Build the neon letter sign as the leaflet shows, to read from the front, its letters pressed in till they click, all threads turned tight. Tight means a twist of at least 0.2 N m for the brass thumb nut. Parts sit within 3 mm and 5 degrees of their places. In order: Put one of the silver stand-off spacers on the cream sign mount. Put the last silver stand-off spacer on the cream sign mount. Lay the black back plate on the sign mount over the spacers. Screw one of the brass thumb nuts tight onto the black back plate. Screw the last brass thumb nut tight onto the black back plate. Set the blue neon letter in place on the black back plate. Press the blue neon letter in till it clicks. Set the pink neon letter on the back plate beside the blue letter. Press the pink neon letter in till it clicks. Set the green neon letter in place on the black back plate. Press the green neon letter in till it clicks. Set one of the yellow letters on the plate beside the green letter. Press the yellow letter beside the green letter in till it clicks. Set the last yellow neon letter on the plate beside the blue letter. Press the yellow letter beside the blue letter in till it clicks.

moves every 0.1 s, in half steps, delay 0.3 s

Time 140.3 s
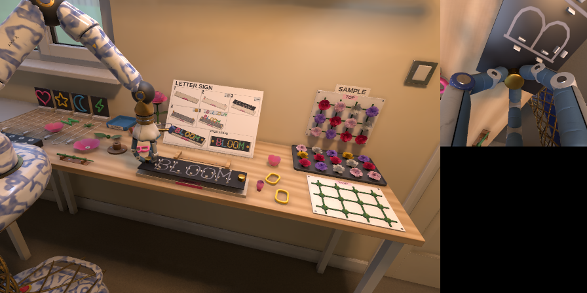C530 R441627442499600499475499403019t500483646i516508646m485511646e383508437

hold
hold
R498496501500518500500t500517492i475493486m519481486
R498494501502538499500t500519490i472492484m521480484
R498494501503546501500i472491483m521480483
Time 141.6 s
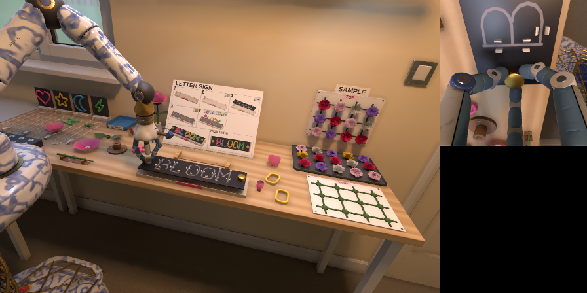C530 R441627442499600500428500431019t500483646i517506646m487511646e380510441

R500500500500498500500
Ri468498483m517474483
hold
R498498501
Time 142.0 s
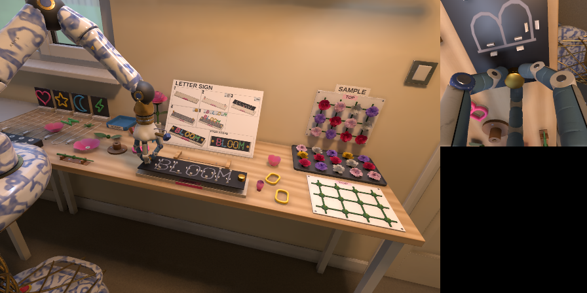C530 R441627442500600500419500442019t500483646i518506646m488512646e379511443

Rt501519490i468498483m517474483
Rt501517492i472494485m518480485
Rt500507497i489497496m508492496
Rt500499500i500501500m499500500
Ri500501500m499500500
Rt500499500i500502500m498500500
Rt500498500i500502500m498500500
Rt500496500i502504500m495501500
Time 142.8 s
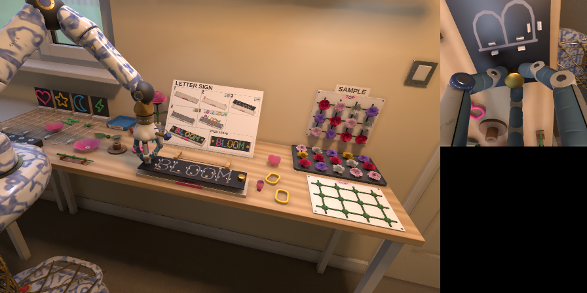C530 R441627442500600500421500439022t500482646i520505646m487513646e379511443

Rt500495500i502506500m494500500
Ri503507500
Ri502504500m497499500
Rt500499500i501502500m498499500
R500484500
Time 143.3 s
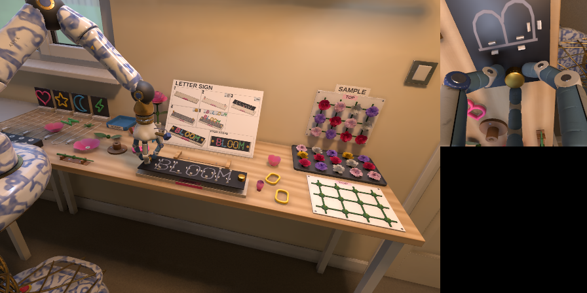C530 R441627442500600500421499439031t500477647i521510646m481513646e379511443

R500466500i499500500
R498456501501484497500
R499456505502464496500
R497462515503444489500
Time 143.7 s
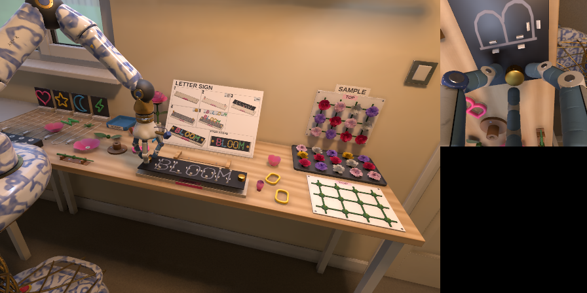C530 R441626442500600500421499439034t500475647i523513646m479512646e379510442

R496468525506430483500
R495476531507424475500
R496482533506422471500
R494486534503420468500
